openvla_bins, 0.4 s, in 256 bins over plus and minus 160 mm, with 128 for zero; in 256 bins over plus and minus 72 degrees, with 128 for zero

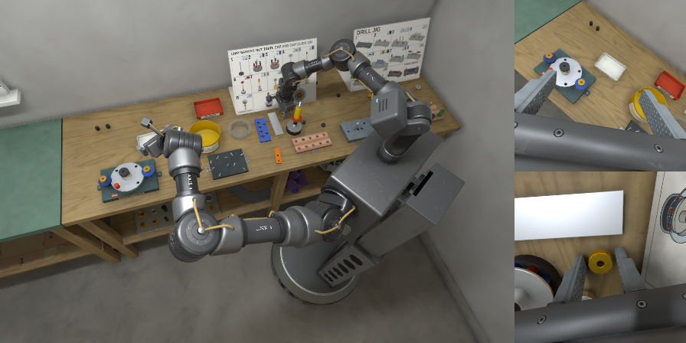R 132 -304 1566, -4 48 88, -44 -80 41, 39. L -343 -110 993, -58 -17 80, 69 -62 37, 108. Base. Camera 1244, 4 -48 -88

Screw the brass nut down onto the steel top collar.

128 125 124 128 128 128 0 128 128 128 128 128 128 250 128 128 128
